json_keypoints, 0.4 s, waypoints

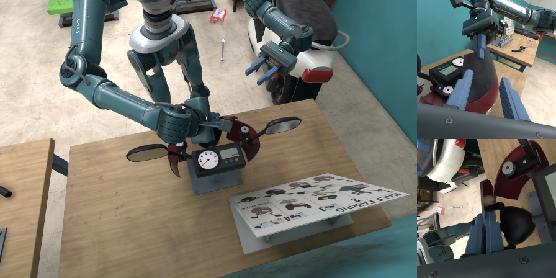R 535 -245 293, -6 72 -69, 67 -48 -57, 3. L 540 -72 337, -14 -98 -16, -99 14 0, 40. Base. Camera 748 -511 786, -32 35 -88, 73 68 1
{"right": {"points": [542.8, -331.6, 376.1, 527.3, -239.4, 300.0, 542.8, -250.5, 286.9]}, "left": {"points": [557.3, 45.7, 356.6, 510.8, -67.3, 337.4, 570.0, -75.8, 337.3]}, "base": [0.0, 0.0, 0.000]}

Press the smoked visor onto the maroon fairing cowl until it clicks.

{"right": {"points": [544.4, -329.6, 360.9, 529.8, -238.7, 283.2, 543.3, -248.6, 271.7]}, "left": {"points": [559.4, 44.6, 355.2, 512.9, -68.4, 336.0, 572.1, -76.9, 335.8]}, "base": [0.4, 0.0, 0.000]}
